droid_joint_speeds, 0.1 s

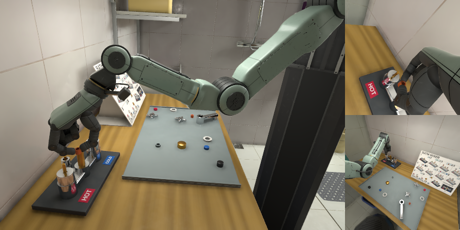R joints 32 40 75 9 -79 -14, 721 -349 125, -1 0 -100, 95 -30 -1, 2, tips 22 39 128, 25 67 130, 8 54 75, -14 52 67. Torso joints 640. Base. Camera 896 143 456, -67 -62 -41, -69 72 5

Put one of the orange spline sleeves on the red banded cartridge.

[-0.13, 0.34, -0.66, -0.05, 0.28, -0.03, 1.00, 0.000, 0.000, 0.000, 0.000, 0.000, 0.000, 0.000, 0.000, 0.000, 0.000, 0.000, 0.000, 0.000, 0.000, 0.000, 0.00]
